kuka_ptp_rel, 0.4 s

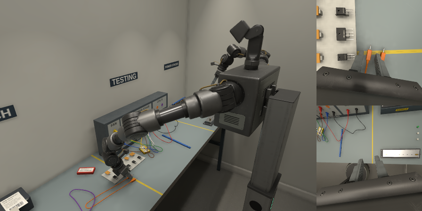R joints 125 76 -101 132 -79 9 130, 435 -396 410, 38 20 -91, 34 -94 -6, 30. L joints 70 49 -121 56 -38 40 12, 490 466 22, -5 -47 -88, -99 10 1, 30. Torso joints 918. Base. Camera -231 964 807, 64 -68 -37, -73 -68 -2

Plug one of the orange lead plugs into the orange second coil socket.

R: PTP_REL {A1 -0.03, A2 -0.04, A3 -0.02, A4 -0.06, A5 0.02, A6 -0.02, A7 -0.03}
L: PTP_REL {A1 -0.62, A2 -0.50, A3 0.06, A4 -0.83, A5 0.35, A6 0.32, A7 -0.02}
L: GRIP(0.0)
